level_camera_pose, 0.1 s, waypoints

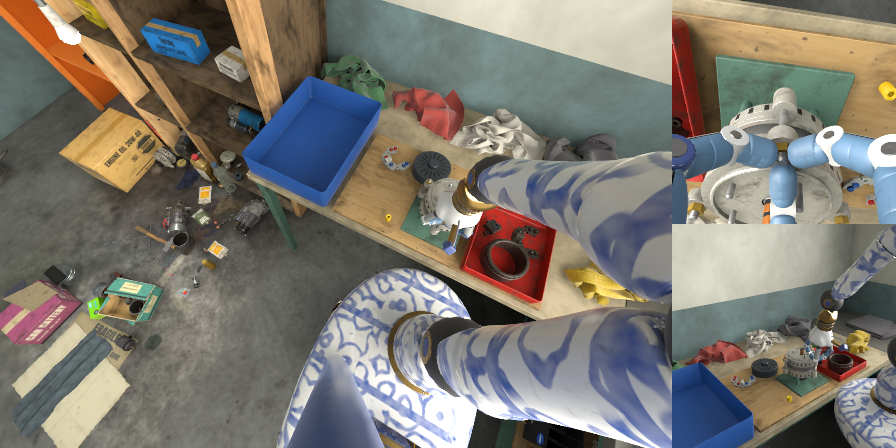R 264 573 264, 10 98 19, -64 -8 77, 8, tips 0 -14 133, 11 6 133, -9 5 132. Base. Camera 711, 0 91 40, 100 0 0
R566643316510598519436492577008t500500500i500500500m500500500 B500500500

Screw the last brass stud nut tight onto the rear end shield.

R566644316510598518479484596000t500505498i495497496m504499497
